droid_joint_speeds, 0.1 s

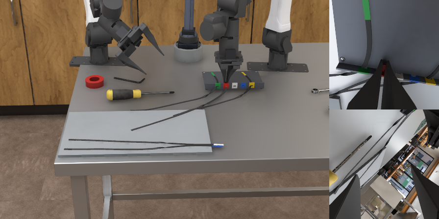R joints 27 -36 159 -1 62 29, 253 -93 81, 46 75 -47, -42 65 63, 75. L joints 43 -4 129 48 98 50, 226 129 20, 18 2 -98, -13 99 0, 6. Camera 1754 105 754, -87 -9 -48, -10 99 -1

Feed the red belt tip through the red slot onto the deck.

[0.00, 0.00, 0.00, 0.00, 0.00, 0.00, 0.00, 0.36, -0.12, 0.08, 0.17, 0.09, 0.82, 0.94]
